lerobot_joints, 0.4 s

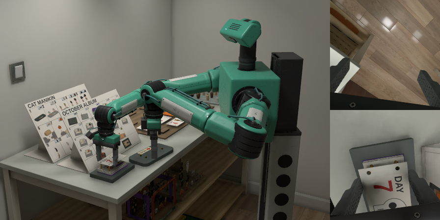R joints 81 -6 -84 56 -102 90 2, 660 129 75, 1 0 -100, 86 -51 0, 73. L joints 110 77 -93 118 102 -102 43, 457 408 251, 0 0 -100, 0 100 0, 110. Torso joints 583. Base. Camera 453 1839 876, -2 -95 -32, -100 2 0
{"right_j1.pos": 81.2, "right_j2.pos": -5.7, "right_j3.pos": -83.8, "right_j4.pos": 56.5, "right_j5.pos": -101.5, "right_j6.pos": 90.5, "right_j7.pos": 2.3, "right_grip.pos": 67, "left_j1.pos": 110.0, "left_j2.pos": 76.8, "left_j3.pos": -93.0, "left_j4.pos": 118.3, "left_j5.pos": 101.9, "left_j6.pos": -102.2, "left_j7.pos": 42.7, "left_grip.pos": 100, "t1.pos": 582.6, "forward.pos": 0.0, "left.pos": 0.0, "turn_left.pos": 0.0}

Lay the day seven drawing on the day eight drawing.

{"right_j1.pos": 80.0, "right_j2.pos": -5.7, "right_j3.pos": -84.6, "right_j4.pos": 56.1, "right_j5.pos": -102.2, "right_j6.pos": 89.2, "right_j7.pos": 2.1, "right_grip.pos": 63, "left_j1.pos": 110.0, "left_j2.pos": 76.8, "left_j3.pos": -93.0, "left_j4.pos": 118.3, "left_j5.pos": 101.9, "left_j6.pos": -102.2, "left_j7.pos": 42.7, "left_grip.pos": 100, "t1.pos": 582.6, "forward.pos": 0.1, "left.pos": 0.0, "turn_left.pos": 0.0}
